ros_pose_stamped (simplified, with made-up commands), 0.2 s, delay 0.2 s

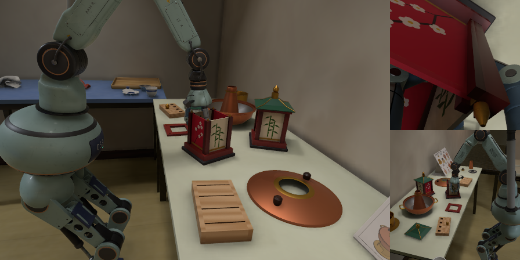R 430 -16 81, 8 -5 -100, -48 87 -8, 19, tips 0 -19 147, 15 9 146, -14 9 146. Base. Camera 336 -851 411, 9 92 -37, 100 -7 5
pose: {position: {x: 0.4298, y: -0.0160, z: 0.0811}, orientation: {x: -0.250, y: 0.967, z: -0.032, w: 0.032}}
gripper: {position: 0.0192}
thumb: {thumb_x: 0.0000, thumb_y: -0.0188, thumb_z: 0.1467}
index: {index_x: 0.0148, index_y: 0.0087, index_z: 0.1464}
middle: {middle_x: -0.0142, middle_y: 0.0089, middle_z: 0.1461}
base: {forward: 0.0000, left: 0.0000, turn_left: 0.000}

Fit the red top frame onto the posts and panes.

pose: {position: {x: 0.4299, y: -0.0159, z: 0.0876}, orientation: {x: -0.250, y: 0.967, z: -0.032, w: 0.032}}
gripper: {position: 0.0274}
thumb: {thumb_x: 0.0000, thumb_y: -0.0252, thumb_z: 0.1466}
index: {index_x: 0.0223, index_y: 0.0129, index_z: 0.1465}
middle: {middle_x: -0.0222, middle_y: 0.0123, middle_z: 0.1462}
base: {forward: -0.0002, left: 0.0000, turn_left: 0.000}
